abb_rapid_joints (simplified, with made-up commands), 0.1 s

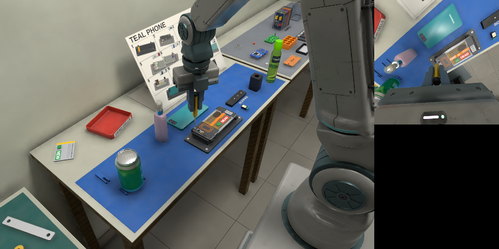R joints -2 17 -21 120 9 45 10, 452 -116 859, 0 1 -100, -58 -81 0, 14. Torso joints 404. Base. Camera 120 431 1359, 41 -62 -67, -84 -55 0
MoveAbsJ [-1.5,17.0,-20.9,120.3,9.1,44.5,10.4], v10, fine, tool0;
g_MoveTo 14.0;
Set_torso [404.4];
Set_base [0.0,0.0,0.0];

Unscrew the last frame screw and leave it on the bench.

MoveAbsJ [-6.8,17.6,-27.3,120.5,11.9,44.7,39.0], v300, fine, tool0;
g_MoveTo 0.0;
Set_base [0.1,0.0,0.0];
